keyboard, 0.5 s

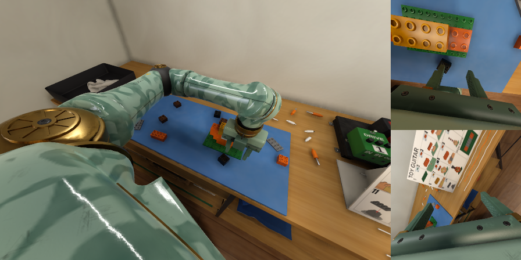R 457 166 -170, 34 74 57, 27 51 -82, 110. L 141 388 235, 1 100 -1, 86 -2 -51, 51. Base. Head 47 49. Camera 464, 0 76 66, 100 0 0

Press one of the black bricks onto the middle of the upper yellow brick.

L> a27 f14 w3 e16
